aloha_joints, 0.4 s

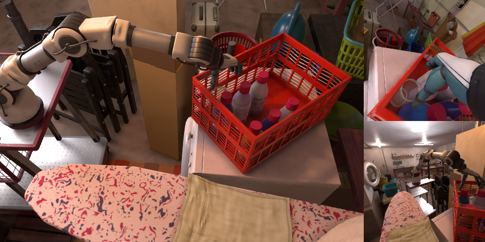R joints 1 51 -7 48 42 56 -66, 1094 -63 202, 10 1 -99, 71 69 8, 96, tips 15 -12 123, 21 105 124, 4 105 125, -12 105 121. Camera 975 -815 930, -3 60 -80, 100 4 -1
[0.026, 0.887, -0.123, 0.838, 0.727, 0.970, -1.153, 1.00, 0.015, -0.012, 0.123, 0.021, 0.105, 0.124, 0.004, 0.105, 0.125, -0.012, 0.105, 0.121]

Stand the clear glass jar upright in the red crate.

[0.016, 0.627, -0.094, 1.140, 0.757, 0.786, -1.285, 1.00, 0.015, -0.012, 0.124, 0.021, 0.105, 0.125, 0.004, 0.106, 0.126, -0.012, 0.105, 0.121]
